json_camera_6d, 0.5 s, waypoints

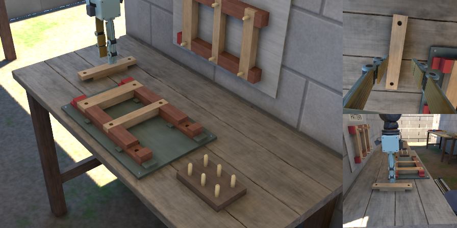R -248 -231 1749, 0 84 55, 58 45 -68, 62. Camera 1693, 0 -82 -57
{"arm": {"position": [-0.248, -0.231, 1.749], "rotation": [0.815, -0.318, 0.484, 0.579, 0.448, -0.681], "gripper": 0.062}}

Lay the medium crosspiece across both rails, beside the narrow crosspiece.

{"arm": {"position": [-0.251, -0.225, 1.770], "rotation": [0.815, -0.329, 0.478, 0.580, 0.463, -0.670], "gripper": 0.062}}
